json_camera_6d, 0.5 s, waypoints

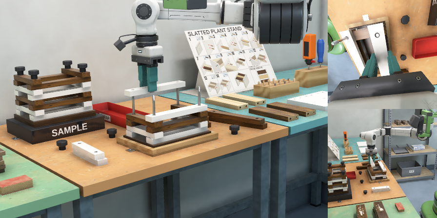R -47 -67 1630, 3 97 23, -62 -16 77, 29. Base. Camera 1280, -3 -97 -23
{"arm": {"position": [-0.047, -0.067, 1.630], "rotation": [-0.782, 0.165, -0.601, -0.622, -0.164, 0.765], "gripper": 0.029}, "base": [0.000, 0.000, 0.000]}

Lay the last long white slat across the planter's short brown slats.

{"arm": {"position": [-0.045, -0.013, 1.644], "rotation": [-0.783, 0.166, -0.600, -0.622, -0.164, 0.766], "gripper": 0.000}, "base": [0.000, 0.000, 0.000]}
